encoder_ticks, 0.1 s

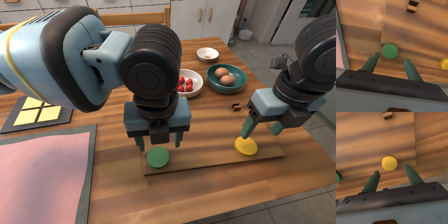R joints 127 53 -81 123 96 -97 63, 441 -222 89, 0 0 -100, 13 -99 0, 69. L joints 130 18 -85 114 96 -94 104, 410 20 87, 0 0 -100, 13 -99 0, 69. Torso joints 260. Base. Head 0 50. Camera 235 0 406, 64 0 -77, 0 -100 0
3492,2649,1121,3449,3138,940,2767,69,3526,2253,1079,3344,3138,975,3231,69,260,0,0,2048,2049,2616

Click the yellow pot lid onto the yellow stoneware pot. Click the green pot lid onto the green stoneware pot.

3484,2647,1117,3452,3128,946,2771,69,3518,2256,1074,3350,3129,980,3233,69,260,0,0,2048,2049,2616
